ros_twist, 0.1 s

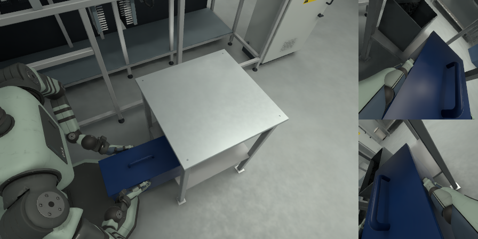R 283 -49 183, 24 95 -19, 75 -31 -59, 25, tips 47 88 62, 23 120 81, 4 130 85, -15 121 82. L 292 40 188, 31 -93 -18, -74 -36 57, 25, tips 47 -87 63, 23 -120 82, 4 -130 85, -15 -123 81. Camera 296 -414 1172, 27 47 -84, 89 -46 3

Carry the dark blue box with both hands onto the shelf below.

right_twist: {linear: {x: 0.165, y: 0.000, z: -0.012}, angular: {x: 0.00, y: 0.00, z: 0.00}}
right_gripper: {position: 0.010}
right_thumb: {thumb_x: 0.000, thumb_y: 0.000, thumb_z: 0.000}
right_index: {index_x: 0.000, index_y: 0.000, index_z: 0.000}
right_middle: {middle_x: 0.000, middle_y: 0.000, middle_z: 0.000}
right_ring: {ring_x: 0.000, ring_y: 0.000, ring_z: 0.000}
left_twist: {linear: {x: 0.169, y: 0.000, z: -0.004}, angular: {x: 0.00, y: 0.00, z: 0.00}}
left_gripper: {position: 0.010}
left_thumb: {thumb_x: 0.000, thumb_y: 0.000, thumb_z: 0.000}
left_index: {index_x: 0.000, index_y: 0.000, index_z: 0.000}
left_middle: {middle_x: 0.000, middle_y: 0.000, middle_z: 0.000}
left_ring: {ring_x: 0.000, ring_y: 0.000, ring_z: 0.000}
